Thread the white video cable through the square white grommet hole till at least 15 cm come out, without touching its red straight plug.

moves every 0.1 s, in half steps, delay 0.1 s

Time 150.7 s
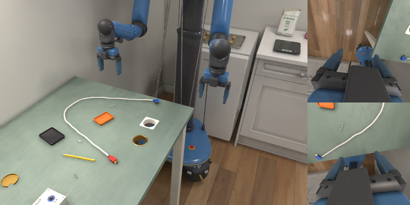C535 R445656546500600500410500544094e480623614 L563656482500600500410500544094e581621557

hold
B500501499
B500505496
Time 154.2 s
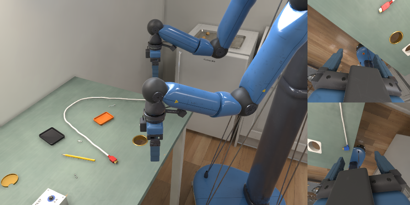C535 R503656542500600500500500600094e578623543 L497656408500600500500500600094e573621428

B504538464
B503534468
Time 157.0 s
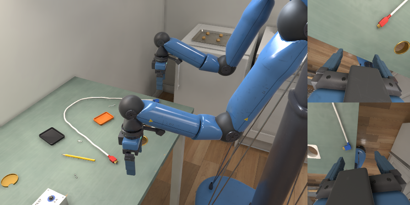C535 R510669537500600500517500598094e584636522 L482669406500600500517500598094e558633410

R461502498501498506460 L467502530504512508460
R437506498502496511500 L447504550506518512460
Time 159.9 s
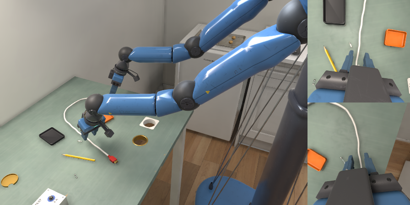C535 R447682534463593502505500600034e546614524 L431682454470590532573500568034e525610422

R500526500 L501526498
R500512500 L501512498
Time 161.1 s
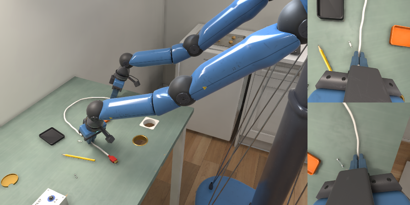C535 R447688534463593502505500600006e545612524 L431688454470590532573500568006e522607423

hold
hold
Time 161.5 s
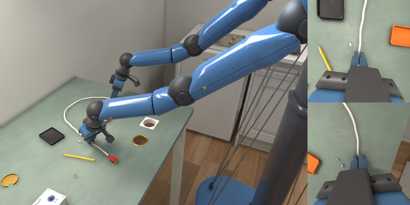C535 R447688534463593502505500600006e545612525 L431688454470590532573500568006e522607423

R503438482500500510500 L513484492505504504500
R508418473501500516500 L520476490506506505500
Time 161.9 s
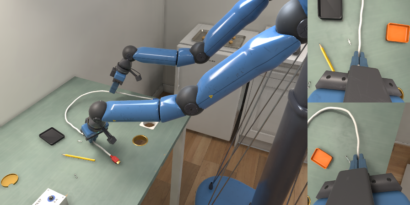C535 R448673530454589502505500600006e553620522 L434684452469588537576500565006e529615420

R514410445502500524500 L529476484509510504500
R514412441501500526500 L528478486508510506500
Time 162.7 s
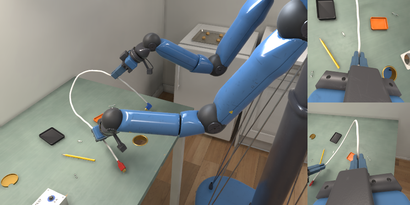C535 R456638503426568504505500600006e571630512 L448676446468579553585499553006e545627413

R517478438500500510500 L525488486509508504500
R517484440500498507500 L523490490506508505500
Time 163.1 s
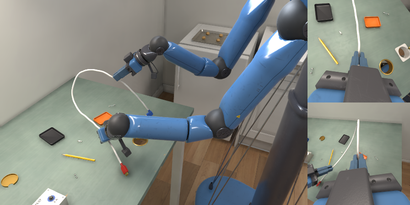C535 R459633490422562504505500600006e574632508 L453673443468574559588500547006e551630410

R506498482
hold
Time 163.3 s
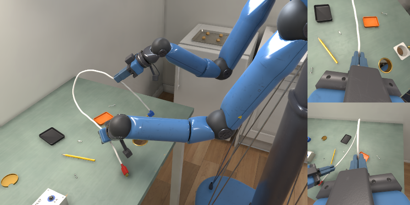C535 R460633486421562504505500600006e575632506 L454673442468573560589500546006e552631410

hold
hold
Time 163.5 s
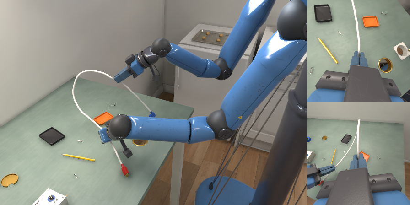C535 R460633486422562504505500600006e575632506 L454673442468573560589500546006e553631410

hold
hold
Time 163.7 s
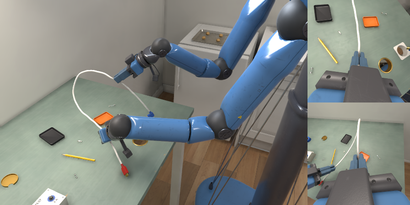C535 R460633487422562504505500600006e575632506 L454673442468573560589500546006e553631410

R501498498
hold
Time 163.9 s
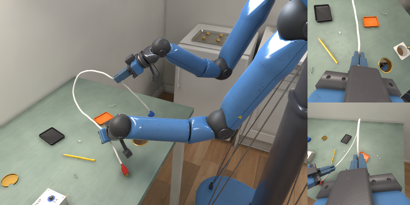C535 R460633487422562504505500600006e575632506 L454673442468573560589500546006e553631410

hold
hold
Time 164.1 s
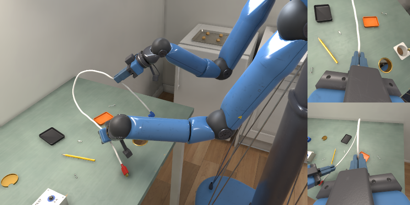C535 R460633486422562504505500600006e575632506 L454673442468573560589500546006e553631410

hold
hold
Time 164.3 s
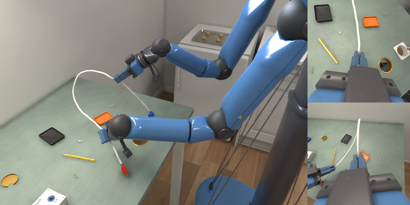C535 R460633486422562504505500600006e575632506 L454673442468573560589500546006e553631410

hold
hold
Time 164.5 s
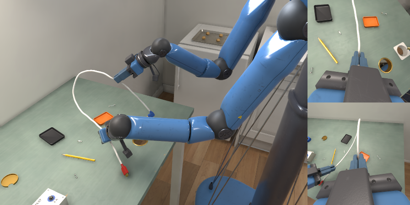C535 R460633486422562504505500600006e575632506 L454673442468573560589500546006e553631410

hold
hold
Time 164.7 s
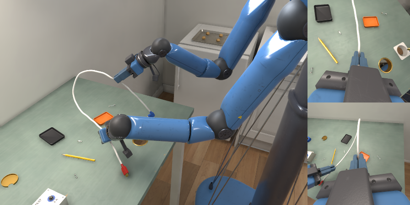C535 R460633486422562504505500600006e575632506 L454673442468573560589500546006e553631410

hold
hold
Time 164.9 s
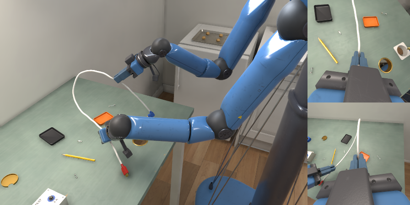C535 R460633486422562504505500600006e575632506 L454673442468573560589500546006e553631410

hold
hold
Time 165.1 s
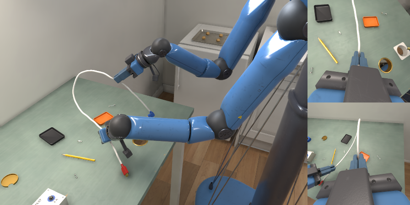C535 R460633486422562504505500600006e575632506 L454673442468573560589500546006e553631410

R492512501
R485524504
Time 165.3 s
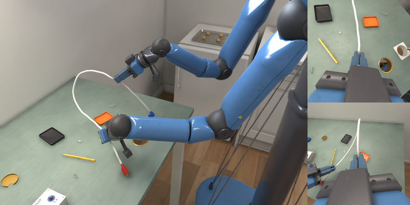C535 R460633486422562504505500600006e575632506 L454673442468573560589500546006e553631410

R489530502
R497534500
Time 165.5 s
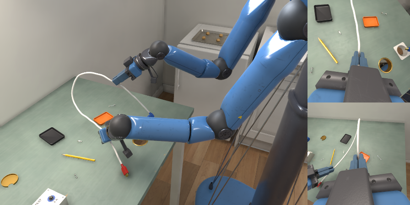C535 R458637487422562504505500600006e574632506 L454673442468573560589500546006e553631410

R503536500
R507538500
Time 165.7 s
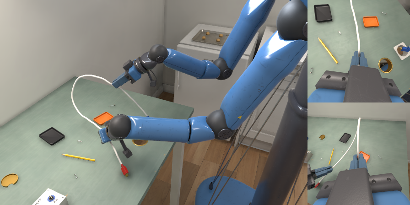C535 R458641487422562504505500600006e575632507 L454673442468573560589500546006e553631410

R513544500
R518554499
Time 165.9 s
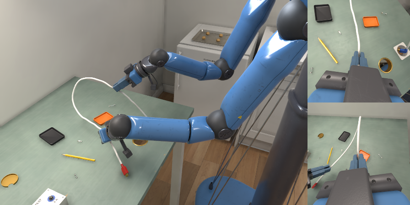C535 R459645487421562504505500600006e577633507 L454673442468573560589500546006e553631410

R524562498
R532566497
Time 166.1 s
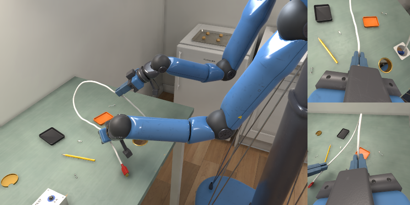C535 R461652487422562504505500600006e580634508 L454673442468573560589500546006e553631410

R542574497
R551580496
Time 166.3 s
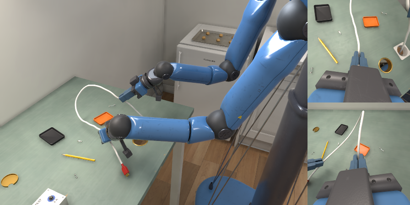C535 R465660486422562504505500600006e584635509 L454673442468573560589500546006e553631410

R562578494499500494500
R570572493498500489500
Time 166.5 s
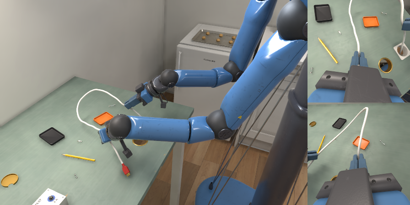C535 R471669486422562504505500600006e590637511 L454673442468573560589500546006e553631410

R572566491500498487500
R570560490500498487500
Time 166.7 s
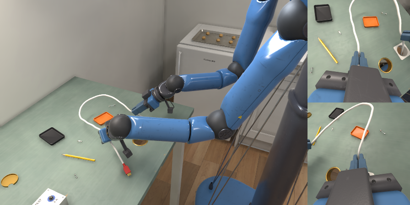C535 R479677485425566504505500600006e596638512 L454673442468573560589500546006e553631410

R556544492500500490500
R538528496500500493500
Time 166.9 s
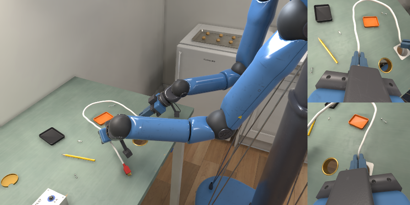C535 R486683484428569504505500600006e601639514 L454673442468573560589500546006e553631410

R520514497499500494500
hold
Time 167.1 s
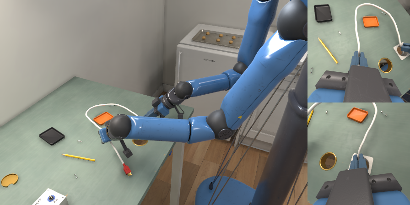C535 R490685484429570504505500600006e604639515 L454673442468573560589500546006e553631410

hold
hold
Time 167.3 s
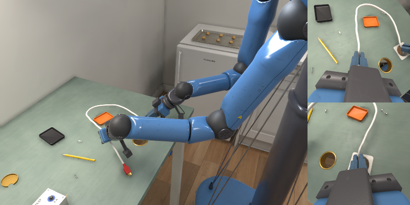C535 R490686484430571504505500600006e604639515 L454673442468573560589500546006e553631410

hold
hold
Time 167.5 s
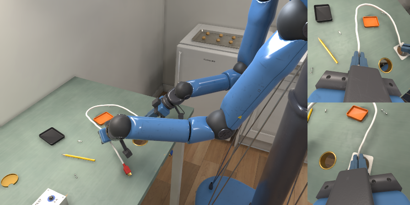C535 R490686484430571504505500600006e604639515 L454673442468573560589500546006e553631410

R504498498
hold
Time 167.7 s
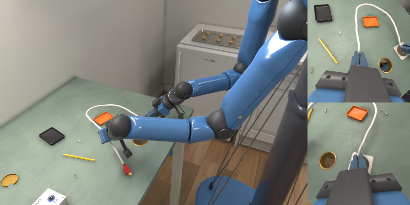C535 R490685484430571504505500600006e604639515 L454673442468573560589500546006e553631410

hold
hold
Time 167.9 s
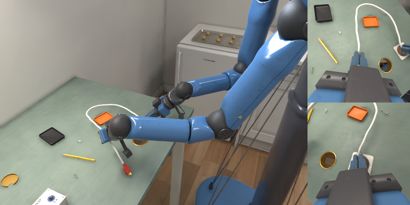C535 R490685483430571504505500600006e604639515 L454673442468573560589500546006e553631410

hold
hold
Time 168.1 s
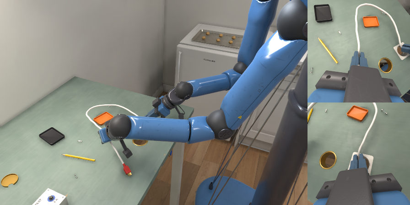C535 R490685483430571504505500600006e604639515 L454673442468573560589500546006e553631410

hold
hold
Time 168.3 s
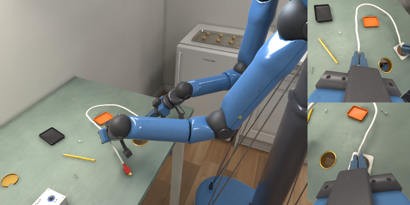C535 R490685483430571504505500600006e604639515 L454673442468573560589500546006e553631410

R500498500
hold
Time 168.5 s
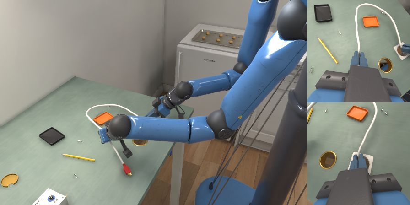C535 R490685483430571504505500600006e604639515 L454673442468573560589500546006e553631410

hold
hold
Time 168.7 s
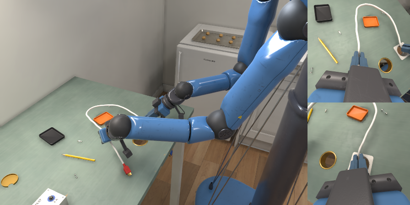C535 R490685484430571504505500600006e604639515 L454673442468573560589500546006e553631410

hold
R501498498500500500528
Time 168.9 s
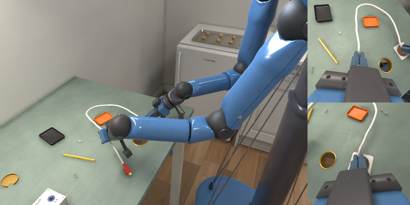C535 R490685484430571504505500600006e604639515 L454673442468573560589500546006e553631410

hold
hold
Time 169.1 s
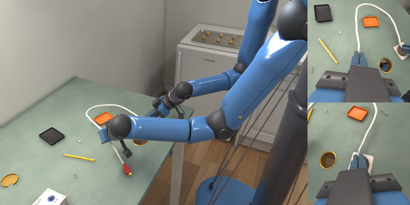C535 R490685483430571504505500600008e604639515 L454673442468573560589500546006e553631410

hold
R502500501
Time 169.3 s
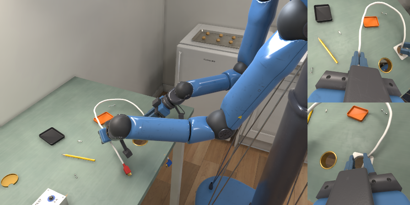C535 R490685483430571504505500600034e604639515 L454673442468573560589500546006e553631410

hold
hold
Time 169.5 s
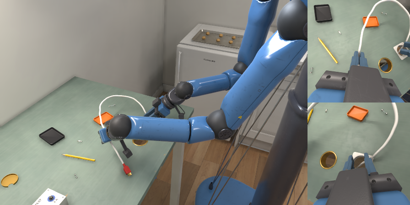C535 R490685483430571504505500600034e604639515 L454673442468573560589500546006e553631410

hold
hold
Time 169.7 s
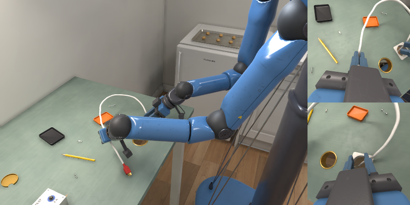C535 R490685483430571504505500600034e604639515 L454673442468573560589500546006e553631410

R504486501
R509466502 L502500501
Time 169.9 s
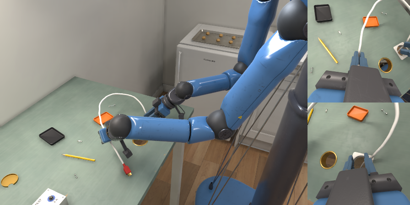C535 R490685483430571504505500600034e604639515 L454673442468573560589500546006e553631410

R514442508501500496500 L508500499498506499500
R517424518500500490500 L518504493496516499500
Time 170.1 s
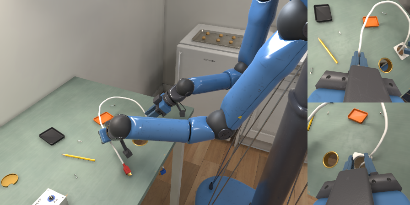C535 R492680484430572504505500600034e605639515 L454673442469574560589500546006e553631410

R515424534499500482500 L524506488492526501500
R511436548499500472500 L528508486488532499500
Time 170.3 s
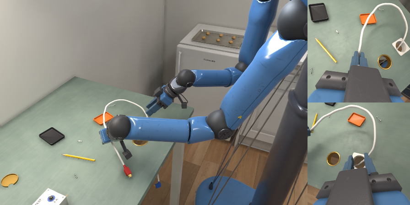C535 R494671486434575503505500600034e605639516 L456673441473575561592501539006e552631410

R507450548499500472500 L530510487487534498500
R505466536498500479500 L530512487488534499500
